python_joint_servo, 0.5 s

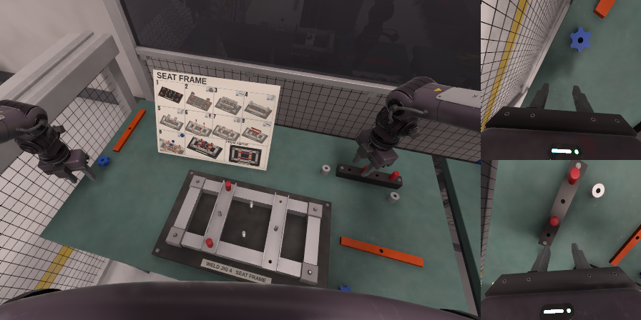R joints 93 45 -126 72 -59 12 12, 543 -361 90, 0 0 -100, -95 -31 1, 42. L joints 79 59 -115 56 -57 13 -75, 486 537 46, 1 0 -100, 22 -97 0, 47. Torso joints 883. Base. Head 3 56. Camera 128 4 712, 56 2 -83, 4 -100 0
right.servo_j([1.628, 0.781, -2.195, 1.254, -1.022, 0.211, 0.209])
right.gripper.move(0.042)
left.servo_j([1.383, 1.032, -2.012, 0.982, -0.990, 0.233, -1.301])
left.gripper.move(0.047)
torso.move(0.883)
base.move(0.000, 0.000, 0.000)
head.move(0.045, 0.971)

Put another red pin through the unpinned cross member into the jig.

right.servo_j([1.538, 0.728, -2.160, 0.991, -1.028, 0.294, 0.045])
left.servo_j([1.381, 1.032, -2.012, 0.982, -0.987, 0.233, -1.300])
torso.move(0.884)
base.move(0.000, 0.000, 0.001)
